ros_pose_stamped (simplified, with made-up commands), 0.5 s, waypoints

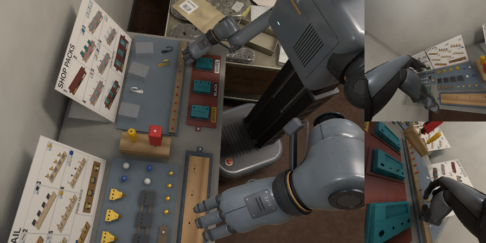R 306 -278 43, 32 -27 -91, 90 38 20, 5, tips 18 31 108, 25 61 109, 6 43 74, -13 40 66. L 501 347 558, 0 0 -100, -100 0 0, 96, tips 17 13 122, 29 -106 123, 6 -107 125, -18 -107 121. Base. Camera 628 347 1097, -17 -32 -93, -94 34 6
right_pose: {position: {x: 0.3062, y: -0.2780, z: 0.0426}, orientation: {x: 0.558, y: 0.802, z: -0.021, w: 0.213}}
right_gripper: {position: 0.0050}
right_thumb: {thumb_x: 0.0177, thumb_y: 0.0308, thumb_z: 0.1075}
right_index: {index_x: 0.0252, index_y: 0.0613, index_z: 0.1092}
right_middle: {middle_x: 0.0056, middle_y: 0.0434, middle_z: 0.0743}
right_ring: {ring_x: -0.0131, ring_y: 0.0399, ring_z: 0.0664}
left_pose: {position: {x: 0.5006, y: 0.3468, z: 0.5577}, orientation: {x: 0.707, y: -0.707, z: 0.000, w: 0.000}}
left_gripper: {position: 0.0960}
left_thumb: {thumb_x: 0.0169, thumb_y: 0.0126, thumb_z: 0.1220}
left_index: {index_x: 0.0291, index_y: -0.1060, index_z: 0.1235}
left_middle: {middle_x: 0.0056, middle_y: -0.1069, middle_z: 0.1246}
left_ring: {ring_x: -0.0180, ring_y: -0.1070, ring_z: 0.1210}
base: {forward: 0.0000, left: 0.0000, turn_left: 0.000}

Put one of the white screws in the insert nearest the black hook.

right_pose: {position: {x: 0.3124, y: -0.3527, z: 0.0390}, orientation: {x: 0.605, y: 0.774, z: -0.053, w: 0.181}}
right_gripper: {position: 0.0049}
right_thumb: {thumb_x: 0.0177, thumb_y: 0.0311, thumb_z: 0.1073}
right_index: {index_x: 0.0250, index_y: 0.0608, index_z: 0.1092}
right_middle: {middle_x: 0.0056, middle_y: 0.0437, middle_z: 0.0741}
right_ring: {ring_x: -0.0131, ring_y: 0.0399, ring_z: 0.0665}
left_pose: {position: {x: 0.5004, y: 0.3476, z: 0.5574}, orientation: {x: 0.707, y: -0.707, z: 0.000, w: 0.000}}
